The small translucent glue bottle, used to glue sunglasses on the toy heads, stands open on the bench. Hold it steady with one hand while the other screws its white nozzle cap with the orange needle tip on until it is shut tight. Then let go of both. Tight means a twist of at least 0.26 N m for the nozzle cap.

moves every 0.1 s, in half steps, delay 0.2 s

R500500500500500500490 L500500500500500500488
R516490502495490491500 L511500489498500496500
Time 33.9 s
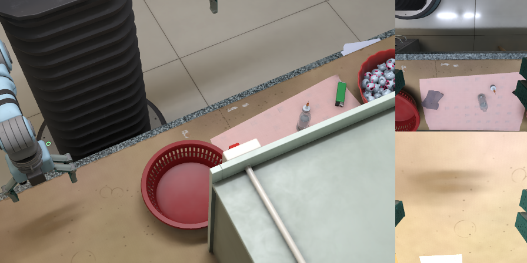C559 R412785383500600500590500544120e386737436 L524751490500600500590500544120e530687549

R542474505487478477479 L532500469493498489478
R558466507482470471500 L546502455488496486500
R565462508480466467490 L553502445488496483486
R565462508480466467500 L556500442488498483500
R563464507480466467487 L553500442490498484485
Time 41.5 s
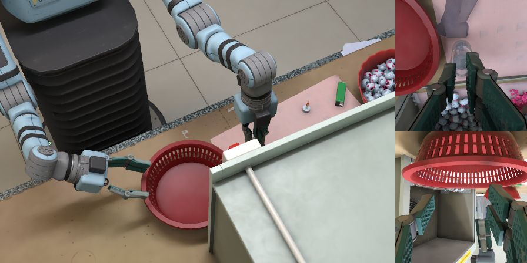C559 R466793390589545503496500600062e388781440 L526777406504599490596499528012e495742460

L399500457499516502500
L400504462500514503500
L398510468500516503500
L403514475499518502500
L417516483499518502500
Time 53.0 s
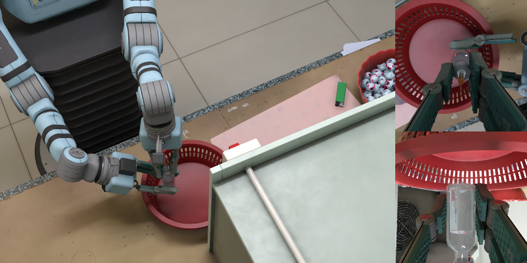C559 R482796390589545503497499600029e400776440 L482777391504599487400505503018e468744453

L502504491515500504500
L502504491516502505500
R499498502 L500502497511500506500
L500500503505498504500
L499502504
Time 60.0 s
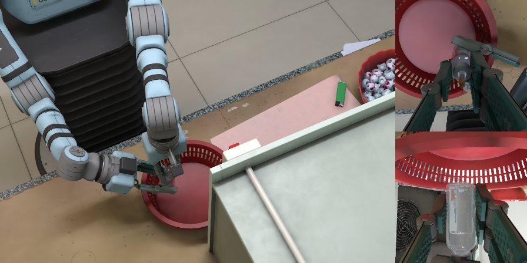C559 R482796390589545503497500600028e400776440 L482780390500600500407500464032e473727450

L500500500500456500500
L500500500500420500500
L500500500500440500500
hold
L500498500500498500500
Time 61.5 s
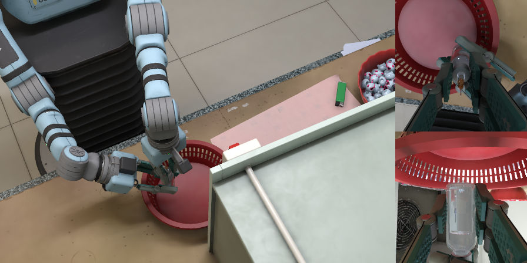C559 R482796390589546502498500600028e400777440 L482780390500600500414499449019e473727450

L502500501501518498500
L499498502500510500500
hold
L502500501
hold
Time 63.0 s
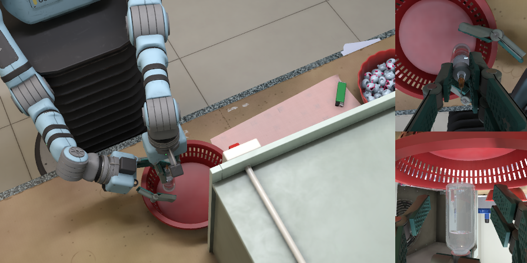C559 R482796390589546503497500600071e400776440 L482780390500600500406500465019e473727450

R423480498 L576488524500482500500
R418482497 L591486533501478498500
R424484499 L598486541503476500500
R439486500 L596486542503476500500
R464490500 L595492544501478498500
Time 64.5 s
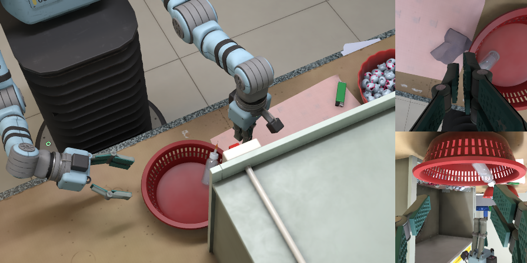C559 R457789390589546503497500600071e381783439 L526775408500600499439499420006e498735459

L482512491494392501500
L482512491493390502507
L483514492493392502500
L485514493495394503506
L484512495493392505500
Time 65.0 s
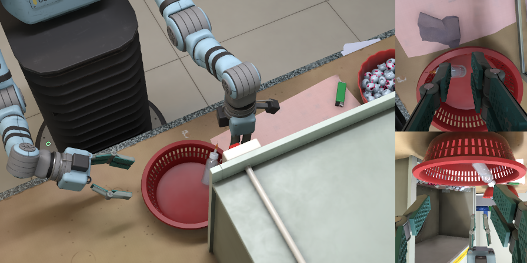C559 R457789390589546503497500600071e381783439 L521779406503600495537494407028e494742459

L484512495491392505507
L485514496491394505500
L488512496491394508504
L487512495490392510500
L485514496490394510500
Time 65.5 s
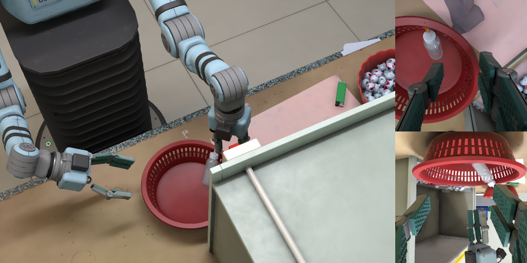C559 R457789390589546503497500600071e381783439 L517782404505599491599493484044e490748460

L487512497490394510500
L487512500490392510500
L487512500489392511500
L487512497487394513500
L488512499487394513500
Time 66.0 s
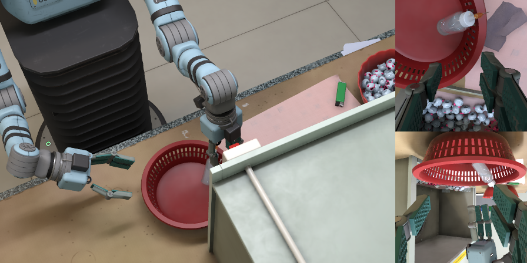C559 R457789390589546503497500600071e381783439 L514786403508599487564505577046e487754461

L489512501486392515500
L489512501486394515500
L489512501485394516500
L489512504486398517500
L489514504489400517500
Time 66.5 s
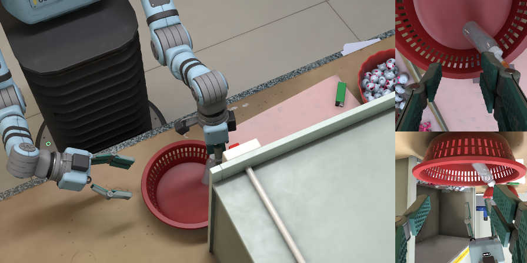C559 R457789390589546503497500600071e381783439 L510789403510598483467519592046e483759463

L480526515493430512500
L472540529496472505500
L477534526
L490516513
L498504503
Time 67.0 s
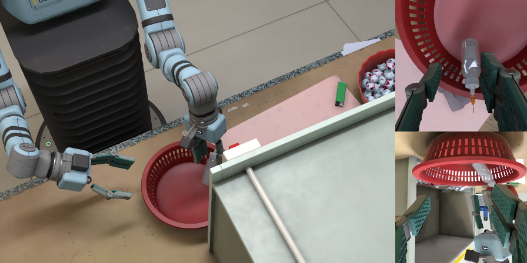C559 R457789390589546503497500600071e381783439 L505796407510598482418519554046e477768468

hold
hold
L502516497
L505540494
L506554492
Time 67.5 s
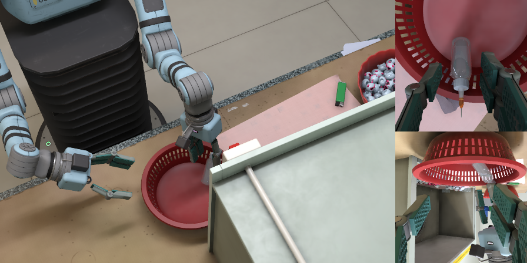C559 R457789390589546503497500600071e381783439 L504798408510598482418519554046e477769468

L507554491500500500497
L506546492
L504534495497502500460
L500518497496502499460
L500506497497500500466
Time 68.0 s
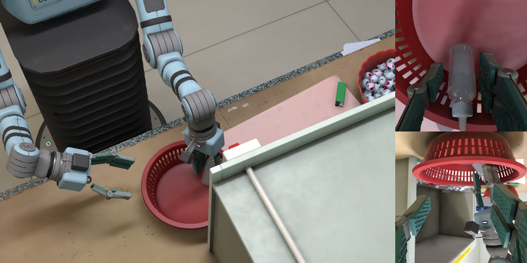C559 R457789390589546503497500600071e381783439 L506811406510598483418518554040e478770470

hold
L500502500500500500500
L501482496
L503454492
L505428491499504494500
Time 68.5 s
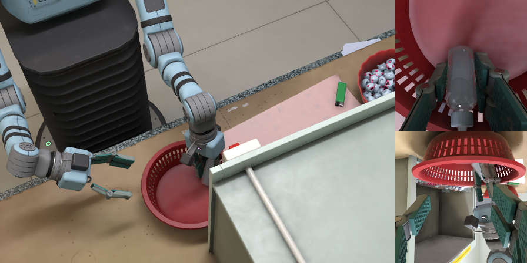C559 R457789390589546503497500600071e381783439 L506812405510598482418518554030e478770469

L507412491501510488500
L522416502504522482500
L543430516504534478500
L562460531507540475500
L571490543510542475500
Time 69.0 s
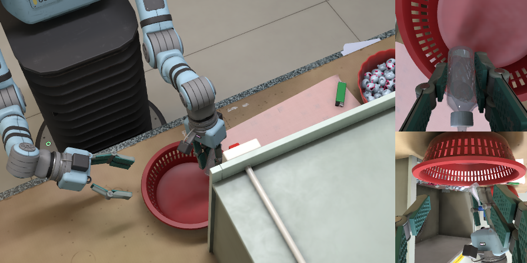C559 R457789389589546503497500600071e381783439 L510792404518596480428527564030e480764465

L576506549513542474500
L575512551513542474500
L572512551513542474500
L572512551514542473500
L573514550517540472500
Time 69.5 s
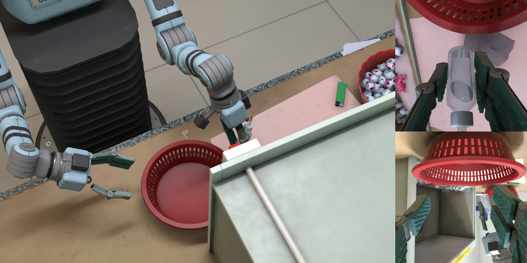C559 R457789390589546503497500600071e381783439 L529791416531592478467532589030e490771476

L573514550517538472500
L571516548517538472500
L571520548518538474500
L573524547519538472500
L571526546519536472500
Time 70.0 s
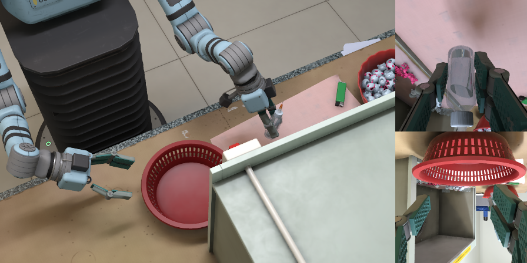C559 R457789390589546503497500600071e381783439 L549795430545586477510521597030e500776491

L565534543519532479500
L562542541515524487500
L545548530508514493500
L520548516
L505532507
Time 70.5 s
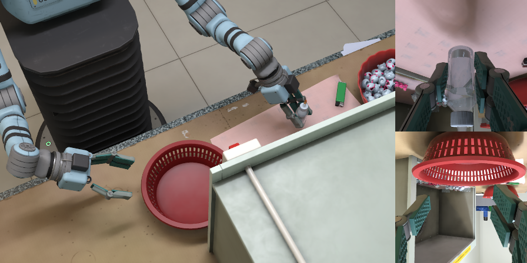C559 R457789390589546503497500600071e381783439 L568805441554581476540500592030e508776505

L499512502500500500500
hold
hold
L500508500
L500516500
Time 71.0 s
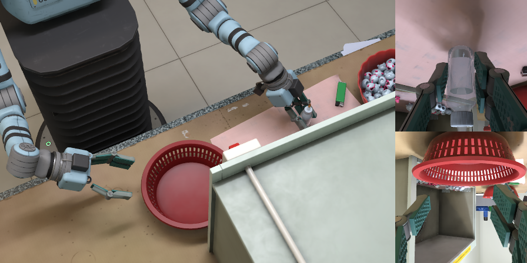C559 R457789390589546503497500600071e381783439 L569810443554581476541500591030e507777506

L498516499
L498512499
L500508500
L499504502
L499504502
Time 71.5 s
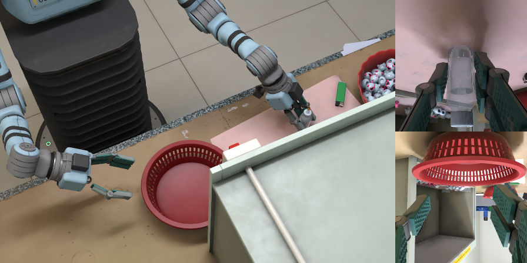C559 R457789390589546503497500600071e381783439 L569814442554581476541500591030e506778506

hold
hold
L500504500502500501528
hold
hold
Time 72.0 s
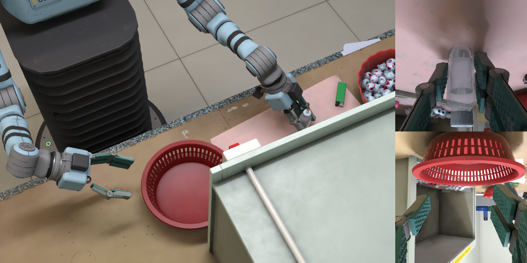C559 R457789390589546503497500600071e381783439 L569814443554581476541500591030e506778506

hold
hold
hold
L492490504
L476472511
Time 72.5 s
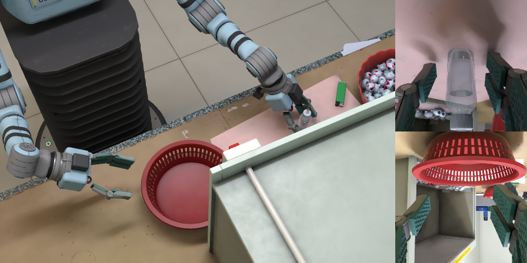C559 R457789390589546503497500600071e381783439 L569814442553581476541500591058e506778506

L461456518
L451446523
L445440525
L445438525
L449442523
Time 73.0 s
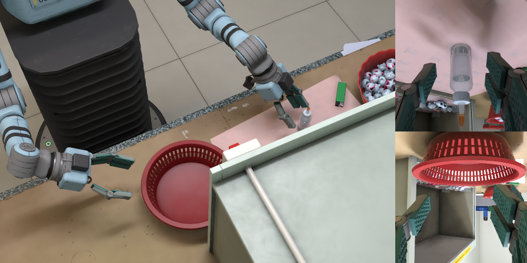C559 R457789390589546503497500600071e381783439 L559803447554581476541500591058e505780512

L453446521
L466464517
L485486506
hold
hold
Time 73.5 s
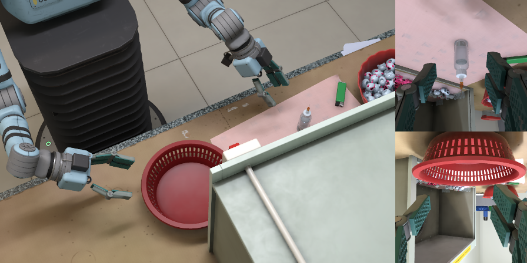C559 R457789390589546503497500600071e381783439 L547790452554581476541500591058e505780513

hold
L499498502
hold
hold
hold
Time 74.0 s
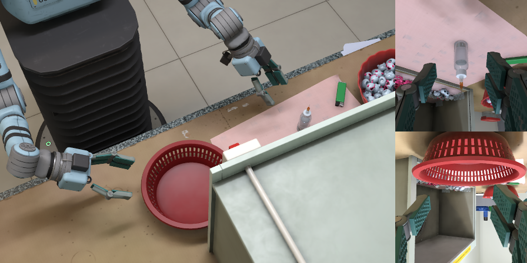C559 R457789390589546503497500600071e381783439 L547790452553581476541500591058e505780512

hold
hold
hold
hold
hold
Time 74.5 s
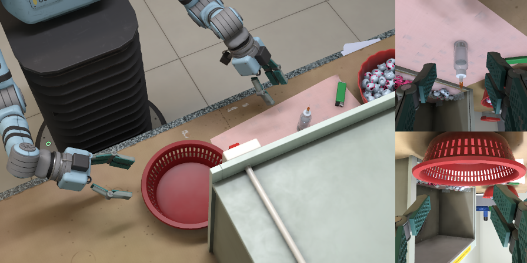C559 R457789390589546503497500600071e381783439 L547790452553581476541499591058e505780512

hold
hold
hold
hold
hold
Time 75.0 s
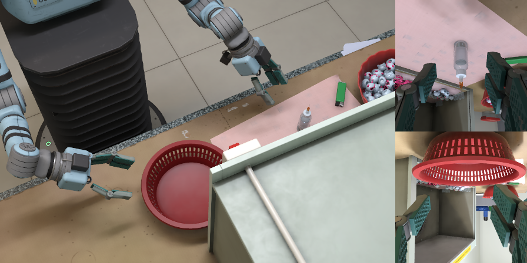C559 R457789390589546503497500600071e381783439 L547790452553581476541499591058e505780512

done
